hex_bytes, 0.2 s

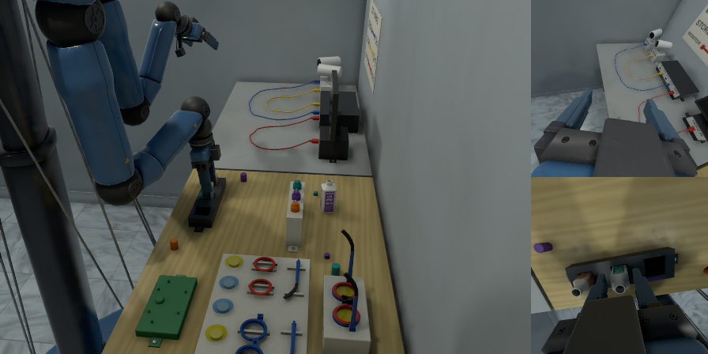R -164 690 1183, 10 99 -1, -11 0 -99, 47. L -222 416 1690, 36 58 73, 90 0 -44, 94. Base. Camera 766, 0 49 87, 100 0 0

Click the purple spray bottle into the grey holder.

9727EC6FF8097E57CA64A800800800800800800000800800800
